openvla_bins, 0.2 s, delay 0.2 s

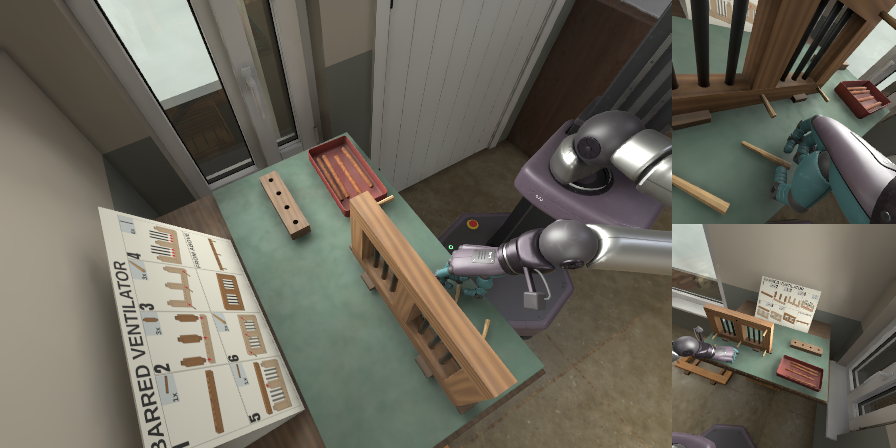R 257 142 705, -1 65 76, -92 -31 25, 10, tips 18 29 107, 18 65 107, 6 43 74, -10 40 66, -21 39 59. Base. Camera 707, -6 -52 -85

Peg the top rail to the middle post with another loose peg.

128 128 128 128 128 128 24 128 130 128 128 126 128 128 128 128 128 128 128 128 128 128 128 128 128
